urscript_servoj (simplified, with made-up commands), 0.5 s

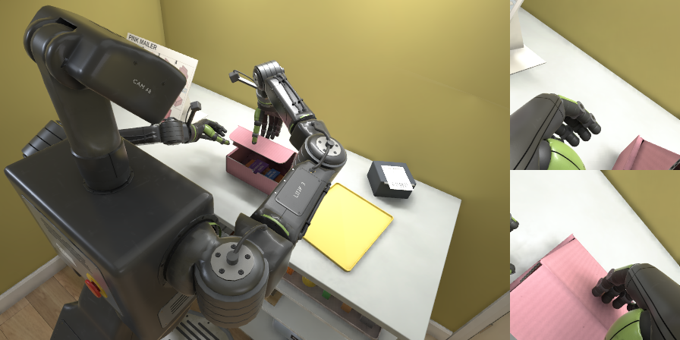R joints 89 -1 -76 61 71 -91 48, 538 75 1002, -35 -8 -93, 91 20 -36, 77, tips 15 1 125, 21 93 125, 4 93 126, -13 93 122, -27 92 108. L joints 27 54 -41 122 9 -62 132, 538 222 931, 62 -57 -54, -64 -77 9, 53, tips 15 -13 124, 21 -80 125, 4 -81 125, -13 -81 122, -28 -83 109. Torso joints 408. Base. Camera -123 -347 1565, 62 41 -67, 59 -80 7
right: servoj([1.5579, -0.0248, -1.3328, 1.0641, 1.2319, -1.5801, 0.8325])
right: rq_move(50)
right: set_thumb([0.015, 0.001, 0.125])
right: set_index([0.021, 0.093, 0.125])
right: set_middle([0.004, 0.093, 0.126])
right: set_ring([-0.013, 0.093, 0.122])
right: set_little([-0.027, 0.092, 0.108])
left: servoj([0.4650, 0.9407, -0.7126, 2.1265, 0.1491, -1.0749, 2.3091])
left: rq_move(114)
left: set_thumb([0.015, -0.013, 0.124])
left: set_index([0.021, -0.080, 0.125])
left: set_middle([0.004, -0.081, 0.125])
left: set_ring([-0.013, -0.081, 0.122])
left: set_little([-0.028, -0.083, 0.109])
set_torso([0.408])
set_base([0.000, 0.000, 0.0000])

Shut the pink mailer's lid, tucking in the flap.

right: servoj([1.5578, -0.0234, -1.3323, 1.0661, 1.2332, -1.5812, 0.8324])
right: set_index([0.021, 0.092, 0.126])
right: set_middle([0.004, 0.092, 0.126])
right: set_little([-0.028, 0.094, 0.108])
left: servoj([0.6966, 0.9179, -0.8351, 1.9107, 0.5483, -0.9853, 1.9734])
left: rq_move(105)
left: set_thumb([0.015, -0.011, 0.124])
left: set_index([0.021, -0.083, 0.125])
left: set_middle([0.004, -0.082, 0.125])
left: set_ring([-0.013, -0.083, 0.122])
left: set_little([-0.028, -0.086, 0.109])
set_base([0.000, 0.000, -0.0001])
